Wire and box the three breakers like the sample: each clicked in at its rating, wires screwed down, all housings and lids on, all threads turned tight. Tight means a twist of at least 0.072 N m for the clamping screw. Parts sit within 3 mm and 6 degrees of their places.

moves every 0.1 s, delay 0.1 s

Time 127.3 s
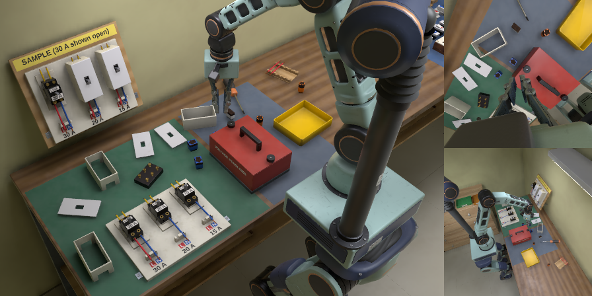C545 R504733533498600500600502498013e554611480

R535499563501511507500
R535499564502511507500
R535500564502512508500
R535499565502512508500
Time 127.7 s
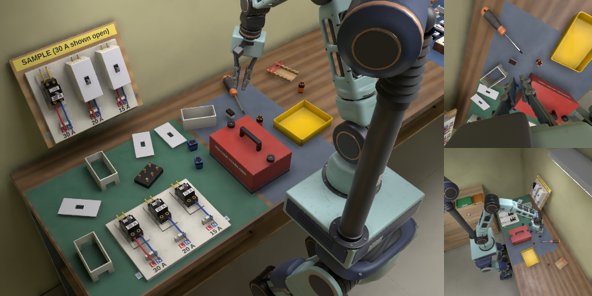C545 R521732564485599503597515479013e561615495

R535499565503512507500
R535499565504512507500
R535500564504512507500
R535501564504512507500
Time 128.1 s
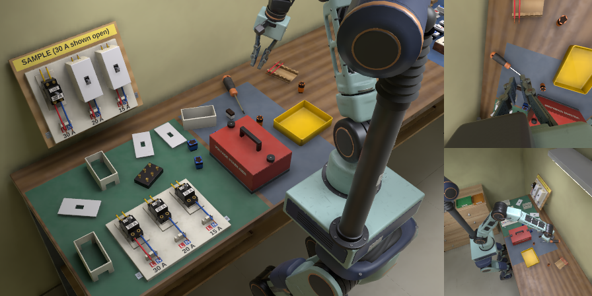C545 R535732589477597509590525465013e565620506

R534505563504512507500
R533510562504512507500
R531518558505511506500
R528525552505510505500
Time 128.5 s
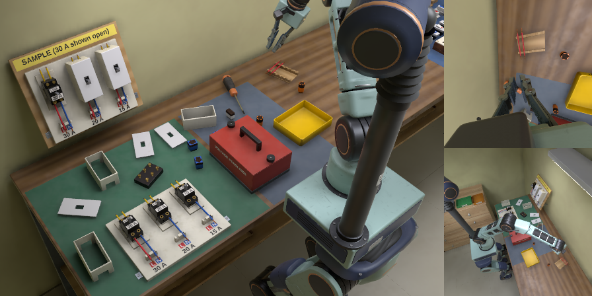C545 R552736619469593519578537450013e575637525

R520531540504507504500
R513535528503505503500
R506535514
R501532505
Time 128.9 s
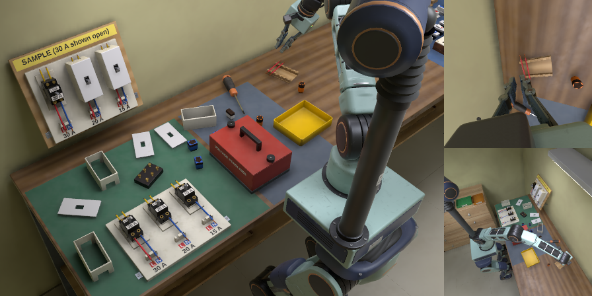C545 R559750632466591524572542445013e580651535

R498523500501501500500
R498515499
R499506500
hold
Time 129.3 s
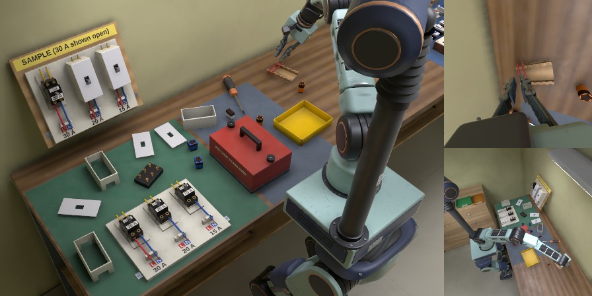C545 R559757632466591525572542445013e580654536

hold
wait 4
R502505498
R504510497
R504517497
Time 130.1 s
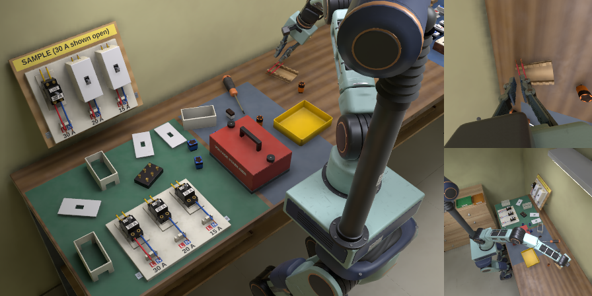C545 R559758632467591526572542445013e581654536

R502521499
R499520500
R498514502
R498509502
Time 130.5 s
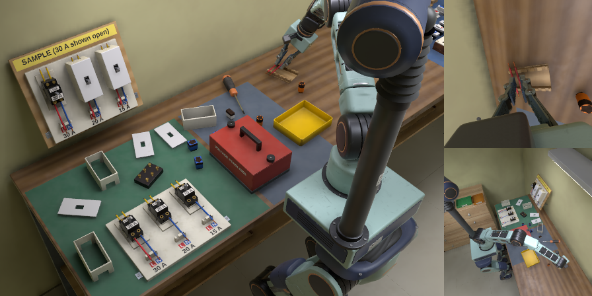C545 R560766632466591525572542445013e582658538

R498505501
R499503501
R499501500
hold
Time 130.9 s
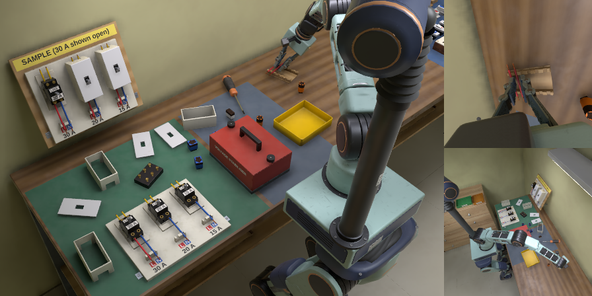C545 R559769632466591526572542445013e581660539

hold
hold
R500500500500500500487
hold
hold
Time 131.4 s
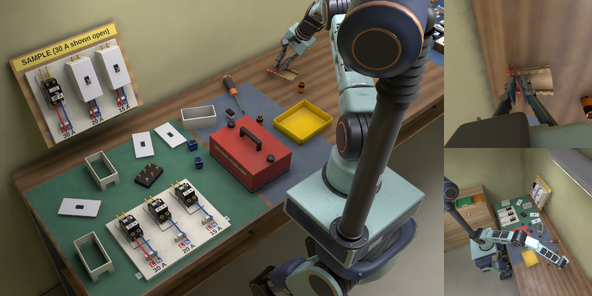C545 R559769632467591526572542445013e581660539

hold
hold
hold
hold
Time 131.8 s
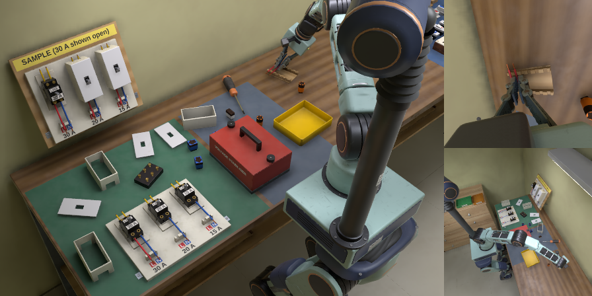C545 R559769632467591526572542445003e581660539

hold
R500497500
R500492500
R500483500
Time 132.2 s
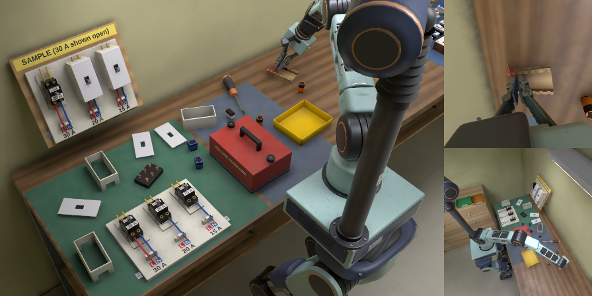C545 R559767632466591526572542445003e581659538

R500474500
R500462499
R498454496500499500500
R494452487499497499500
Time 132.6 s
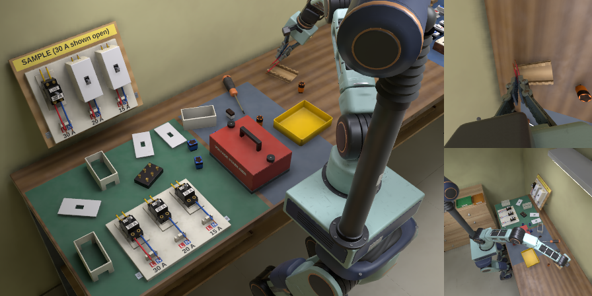C545 R559752631466591526572543445003e580650534

R489457476497495497500
R482463462497492495500
R476472449496490494500
R473481441495489494500
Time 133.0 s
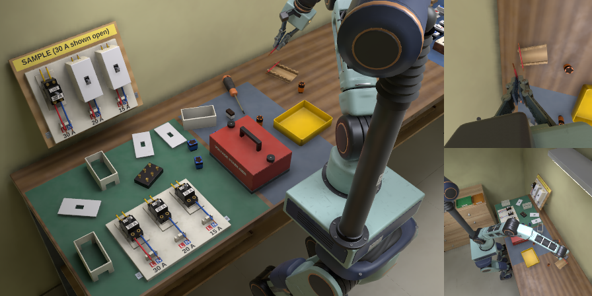C545 R551736616470593520580536452003e575634523

R472488438495488493500
R471494437495487492500
R470498436495487492500
R470501434496487492500
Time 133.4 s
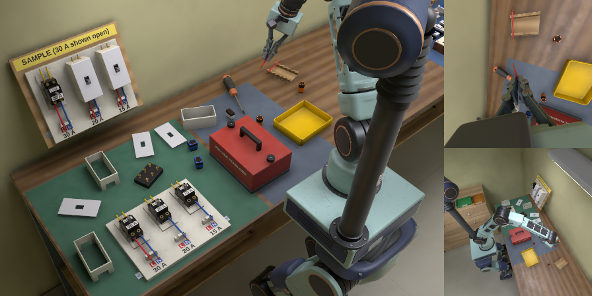C545 R539732589478597509591524466003e568621507

R470502435497487492500
R470502434497487492500
R470501434497487492500
R470501435497487492500
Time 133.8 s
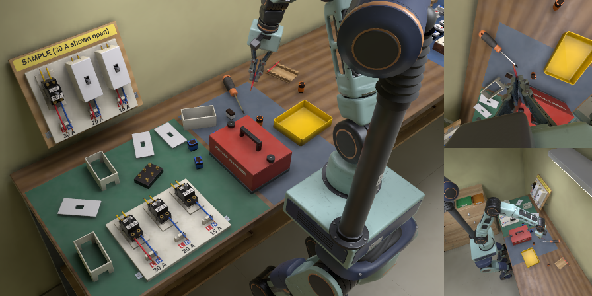C545 R528733564487599504597514481003e564615496

R470501436498487491500
R469501435499487491500
R470500435499488492500
R471500436499488492500
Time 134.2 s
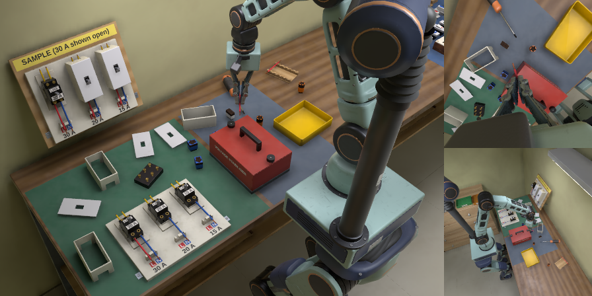C545 R513733532501600501600499502003e559609479

R471500437499488492500
R470499437500488492500
R470499436501487492500
R470499436501487492500
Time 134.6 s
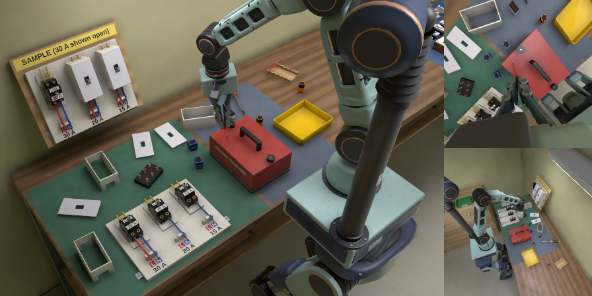C545 R501733505513599503597487520003e553609470

R470499436501488492500
R470500436502488492500
R470500437502487492500
R470502437503487493500
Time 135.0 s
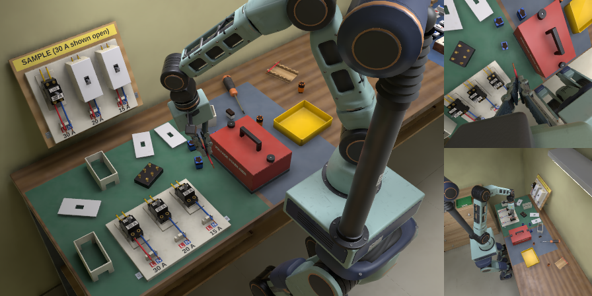C545 R489733480523597509590476535003e545612465

R471506438503488493500
R471512439503488494500
R473518443503489494500
R477525451503491495500
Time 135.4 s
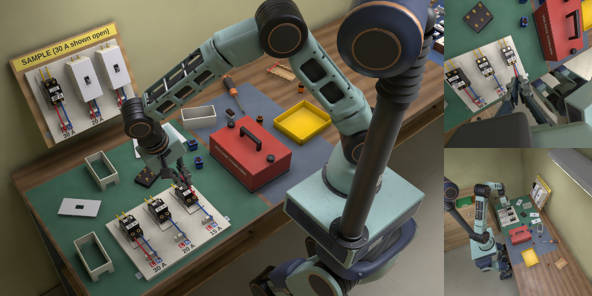C545 R477736454530593519579464550003e530621455

R482531460502492496500
R488535475501495498500
R494536488500498500500
R497534496500499501500
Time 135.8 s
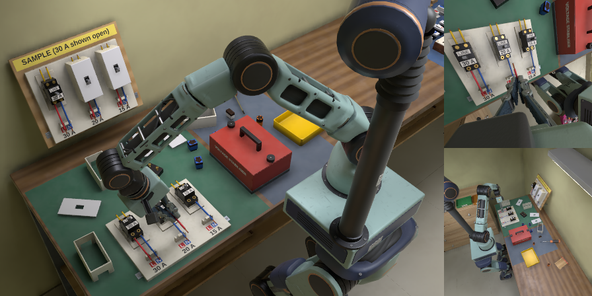C545 R470752438534591526572458555003e514637444

R499530500
R500522501
R500514501
R500506500
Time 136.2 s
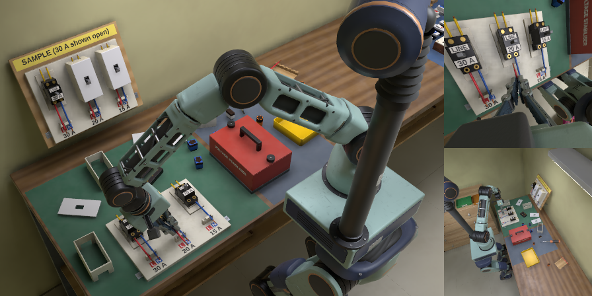C545 R470762438533591526571458556003e511642443

R500502500
hold
hold
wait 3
R499502501
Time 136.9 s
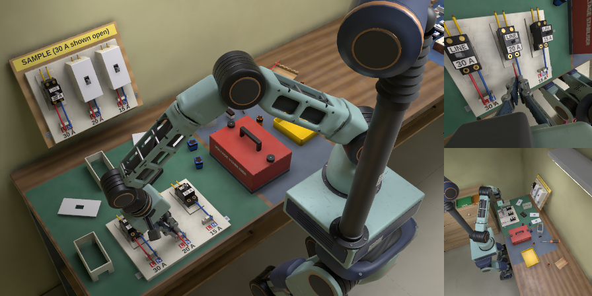C545 R470762438533591526572458556003e511642443

R499505502e497504504
R498508503
R498509503
R498508503
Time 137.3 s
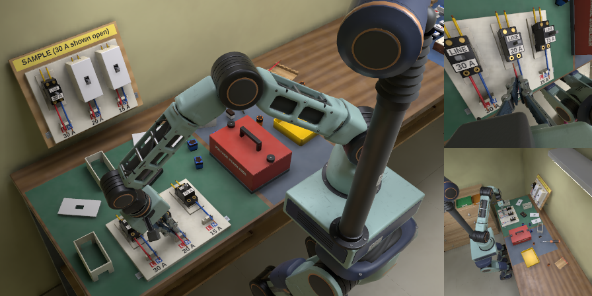C545 R469765439533591526572458556003e509645444

R497504503
R497501503
R498499503
hold
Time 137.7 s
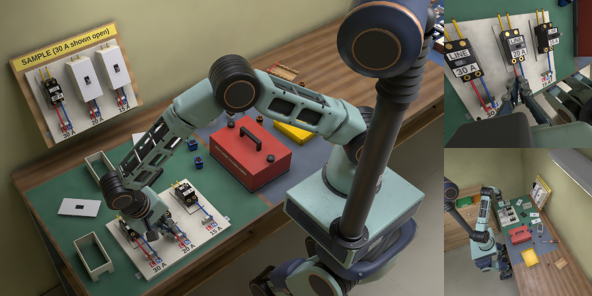C545 R468766440533591526572458556003e508646444

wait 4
R499500501
R498501502
R497501504
R497500504
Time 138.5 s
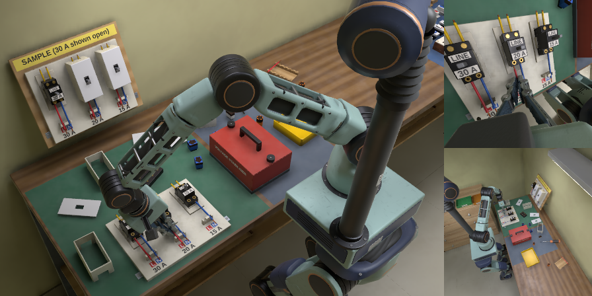C545 R468766441533591526572458556003e508646444

R497500504
R498500503
hold
R499500500
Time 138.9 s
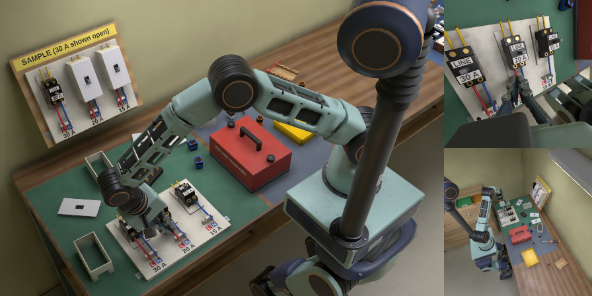C545 R466766443533591526572458556003e508647445

hold
hold
hold
R500500500500500500510
R500500500500500500507
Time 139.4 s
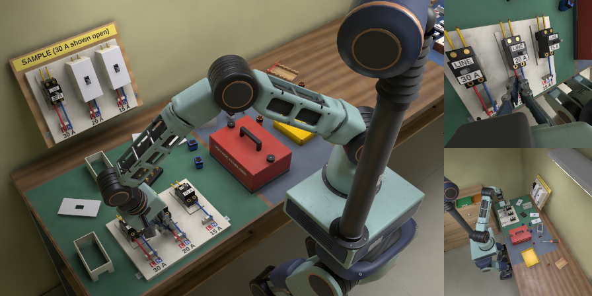C545 R466766443533591526572458556003e508647445

hold
hold
hold
hold
R499497500
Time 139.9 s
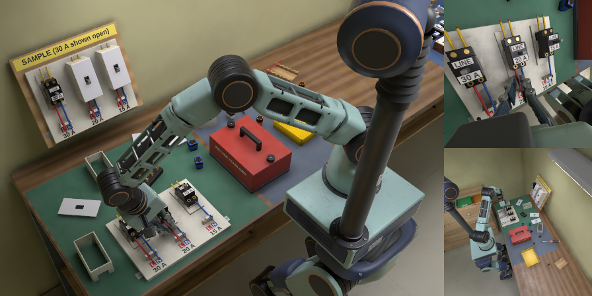C545 R466766443533591526572458556013e508647445

R498493499
R497485497
R496476497
R497465498
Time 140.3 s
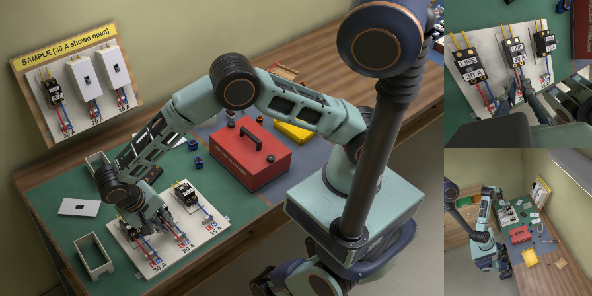C545 R465760442533591526572458556013e509644445

R499458502500501501500
R505456512499503502500
R511458524498505502500
R518465538497507503500
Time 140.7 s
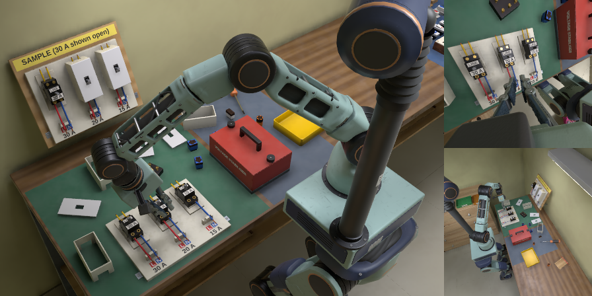C545 R467742447531592523575461554013e518632449

R524472549497510504500
R528480556496511505500
R528488559496512506500
R528495560497512507500
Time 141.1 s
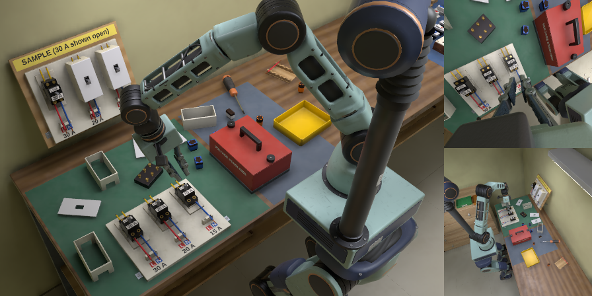C545 R476733467527595514584469545013e530621458

R530498561497512507500
R530500561497512507500
R530501563498513507500
R529501562498512507500
